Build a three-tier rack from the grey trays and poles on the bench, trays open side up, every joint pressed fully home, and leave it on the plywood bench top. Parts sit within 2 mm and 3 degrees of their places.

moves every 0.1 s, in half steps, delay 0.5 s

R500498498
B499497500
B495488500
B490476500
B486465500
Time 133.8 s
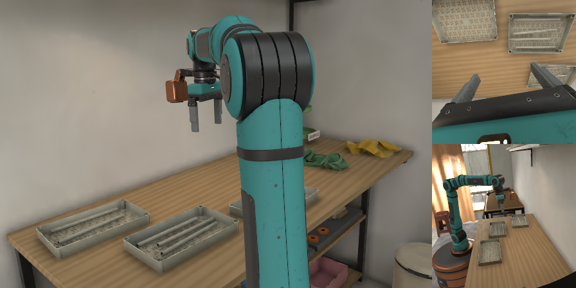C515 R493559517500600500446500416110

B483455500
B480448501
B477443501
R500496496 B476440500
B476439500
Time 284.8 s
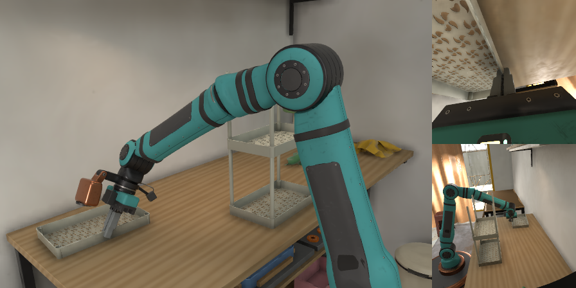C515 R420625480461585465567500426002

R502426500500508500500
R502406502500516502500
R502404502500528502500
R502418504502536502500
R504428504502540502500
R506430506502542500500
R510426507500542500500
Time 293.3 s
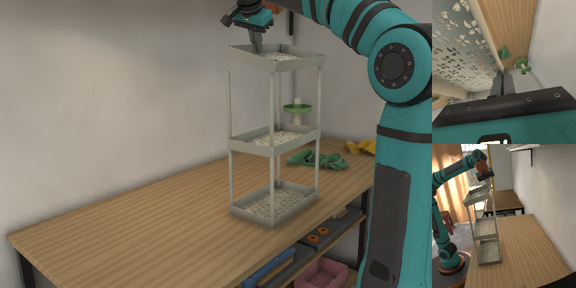C515 R533506541520582553428475565002

hold
R502498496
hold
hold
hold
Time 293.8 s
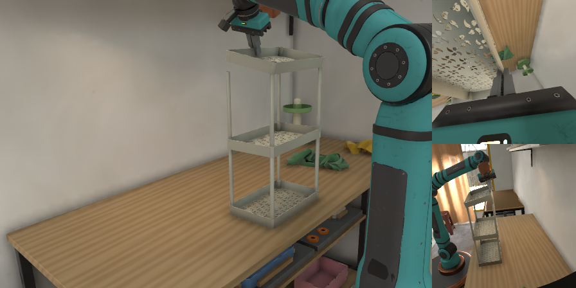C515 R532510542525584548427484566002

hold
R500504496498500494500
R498510498497500490500
R496514498495500488500
R498514498495500490500
hold
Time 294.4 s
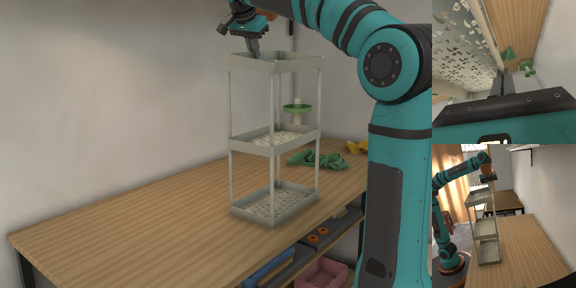C515 R532511542526584547427486567002

hold
hold
hold
hold
hold
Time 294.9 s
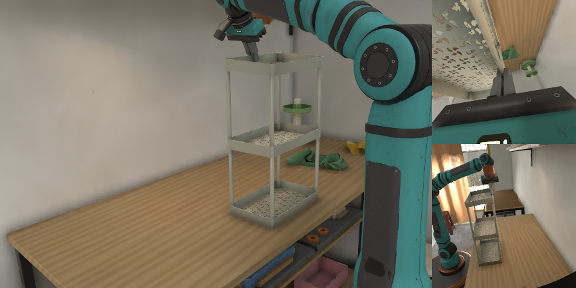C515 R531514542532584544426493567002

hold
hold
R500498498
hold
R500500498
R500500498500500498500
R500502498498500498500
R500502498
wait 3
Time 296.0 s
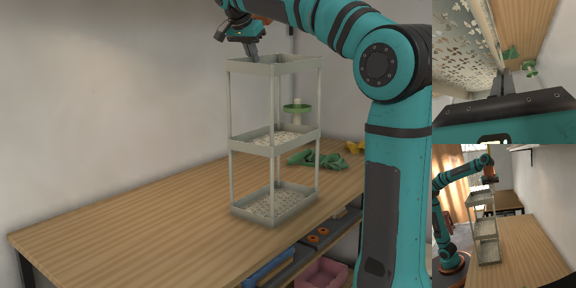C515 R531515542532584544426493567002

R500498496
hold
R500498494
hold
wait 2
R500498498
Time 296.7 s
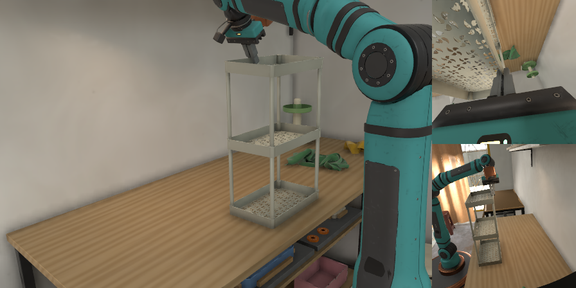C515 R531516542533584544426494567002

hold
R500498498498500498500
R500500498
R500502498496500498500
R502502496
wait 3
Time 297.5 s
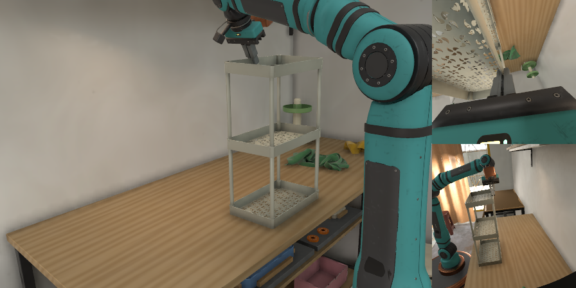C515 R531516542533584543426495567002

hold
hold
R500494498500500502500
R500490498502500502500
hold
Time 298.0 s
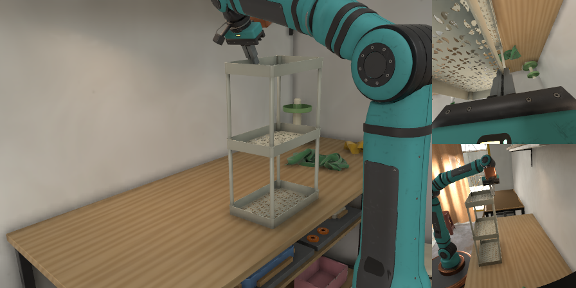C515 R531516542534584542426496567002

hold
R500498496
hold
hold
hold
hold
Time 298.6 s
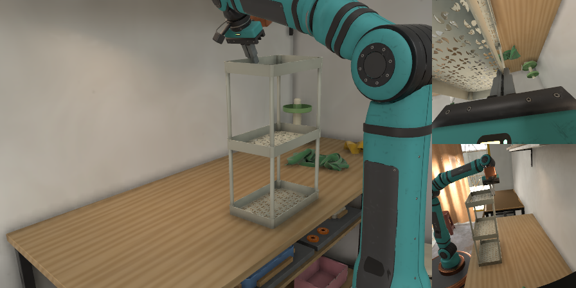C515 R531515542533584543426495567002

hold
R502496496
hold
hold
hold
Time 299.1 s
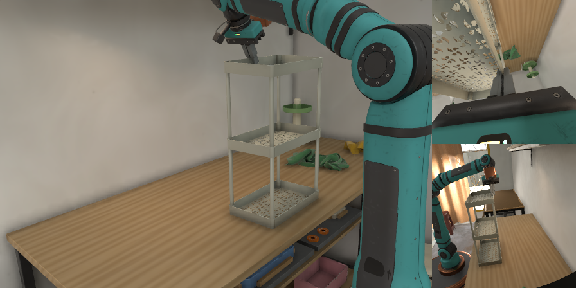C515 R531516542533584543426495567002

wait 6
R502496498
R502498498
hold
R500502496498500500500
hold
hold
R502498498498500500500
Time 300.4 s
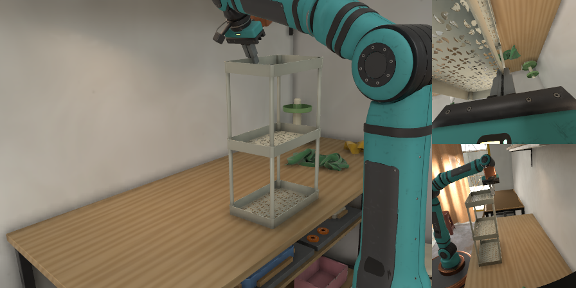C515 R531516542533584543426495567002

hold
hold
hold
R500502496498500498500
R500508496496500498500
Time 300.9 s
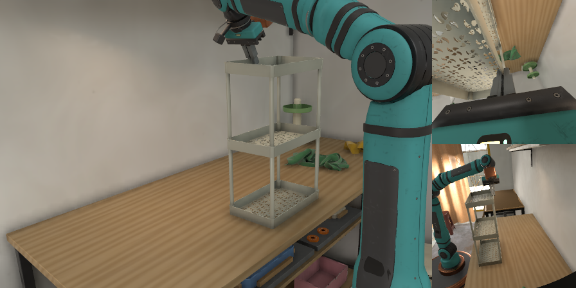C515 R531516542533584542426496567002

R500512498494500496500
R500510498
R500508498
R500504496
R500502496
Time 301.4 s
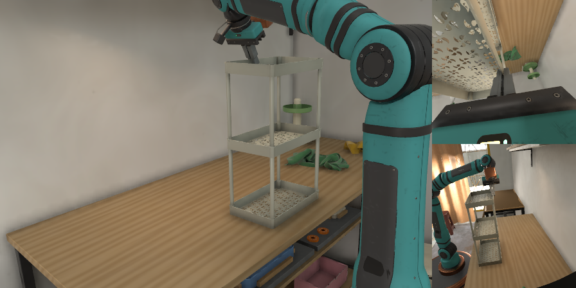C515 R531517542534585541426497567002

hold
hold
hold
R500498498
R500496498500500500524
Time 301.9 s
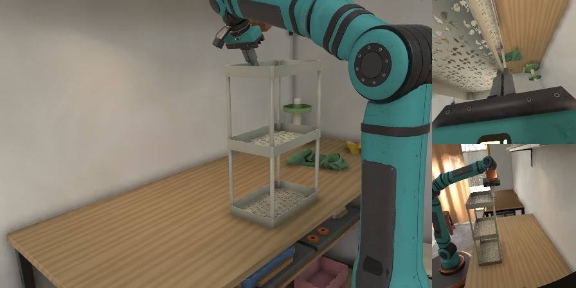C515 R531519542535585539426500567002

hold
hold
hold
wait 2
R498482494
R495464488
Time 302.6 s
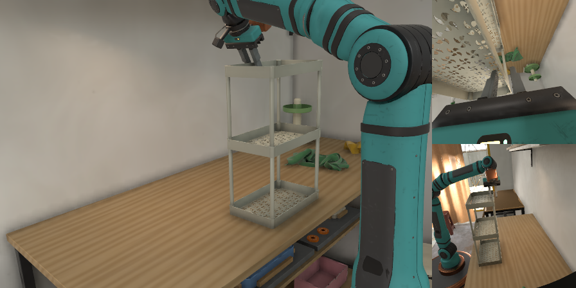C515 R531519542535585539426500567026

R487438481
R478424472
R459424453
R444434436
R437442425
R441450430
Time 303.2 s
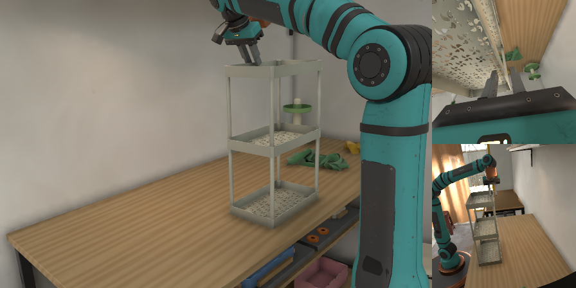C515 R530514541535585539426500567026

R454460443
R467472458
R484484477
R493492489
hold
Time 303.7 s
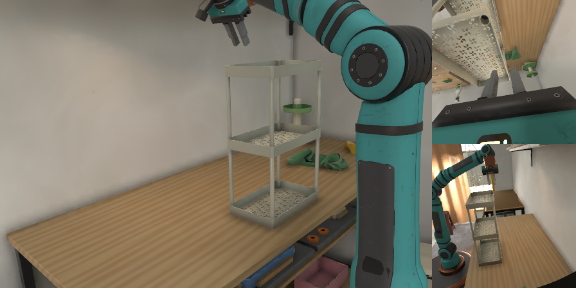C515 R518499528535585540426500567026

hold
R502498498
hold
hold
hold
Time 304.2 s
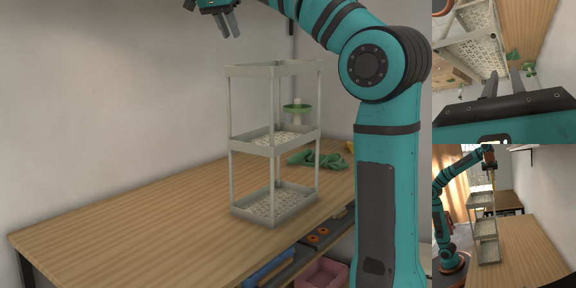C515 R513495523535585539426500567026

R502498498
hold
hold
hold
hold
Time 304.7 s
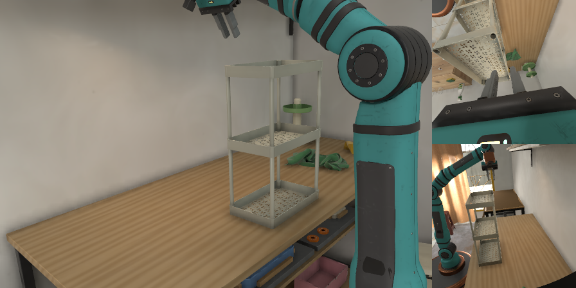C515 R513495523535585539426500567026

hold
hold
hold
hold
hold
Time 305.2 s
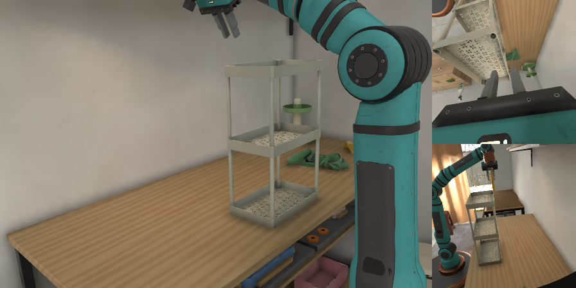C515 R513495523535585539426500567026

done
